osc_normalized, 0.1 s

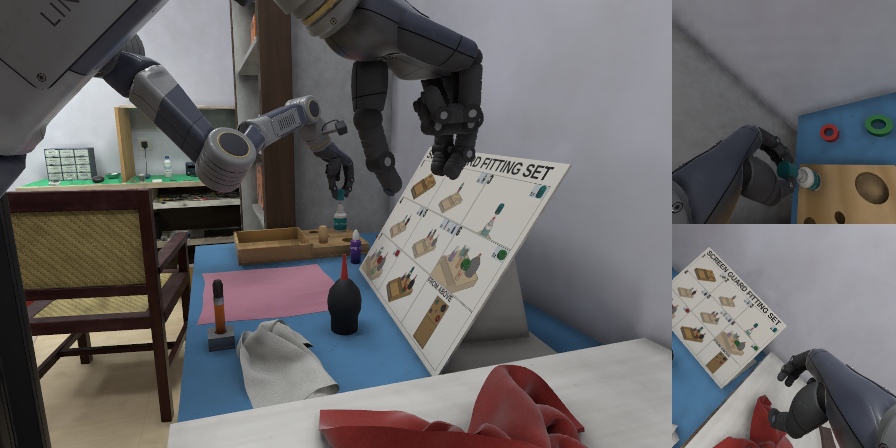R 418 -400 274, 20 4 -98, 96 18 20, 40, tips 15 19 124, 24 74 125, 6 74 125, -10 40 66, -21 39 59. L 579 354 135, 0 0 -100, -87 -50 0, 16, tips 14 -31 124, 23 -61 126, 6 -61 124, -10 -43 56, -22 -42 51. Base. Camera 250 -722 310, 28 93 -23, 96 -28 0

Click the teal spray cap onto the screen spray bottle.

[0.000, 0.000, 0.000, 0.000, 0.000, 0.000, 0.17, 0.000, 0.000, 0.000, 0.000, 0.000, 0.000, 0.000, 0.000, 0.000, 0.000, 0.000, 0.000, 0.000, 0.000, 0.000, -0.001, 0.005, -0.030, 0.000, 0.000, 0.000, 0.99, 0.000, 0.000, 0.000, 0.000, 0.000, 0.000, 0.000, 0.000, 0.000, 0.000, 0.000, 0.000, 0.000, 0.000, 0.000, 0.000, 0.000, 0.000]
